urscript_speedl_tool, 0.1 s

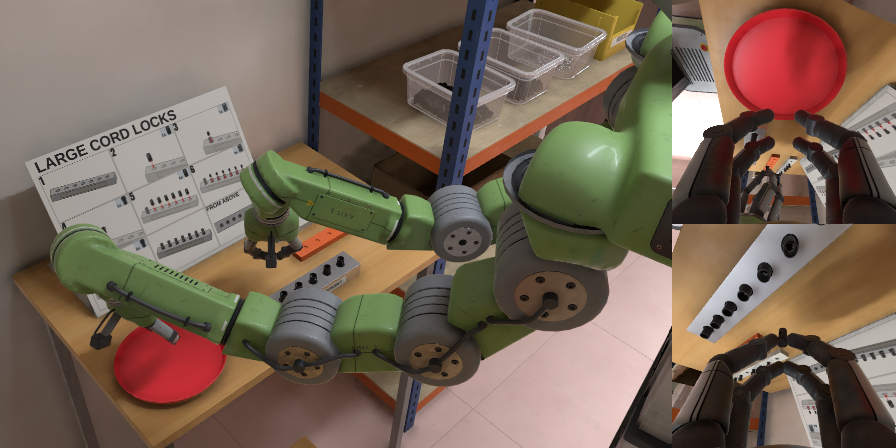R -80 839 945, -4 90 44, -100 0 -8, 7, tips 18 -13 146, 18 10 146, -18 4 146, -18 -6 146. L -238 839 754, 24 89 39, -85 0 52, 21, tips 18 19 146, 18 -19 146, -18 -18 146, -18 19 147. Base. Camera 943, 3 64 77, 100 -4 0

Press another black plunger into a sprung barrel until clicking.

speedl(in_tool([0.173, 0.023, -0.082, 0.00, 0.00, 0.00]), a=5) # right
rq_move(255) # right
set_thumb([0.000, 0.000, 0.000]) # right
set_index([0.000, 0.000, 0.000]) # right
set_middle([0.000, 0.000, 0.000]) # right
set_ring([0.000, 0.000, 0.000]) # right
speedl(in_tool([0.000, 0.000, 0.000, 0.00, 0.00, 0.00]), a=5) # left
rq_move(211) # left
set_thumb([0.000, 0.000, 0.000]) # left
set_index([0.000, 0.000, 0.000]) # left
set_middle([0.000, 0.000, 0.000]) # left
set_ring([0.000, 0.000, 0.000]) # left
set_base([0.000, 0.000, 0.00])
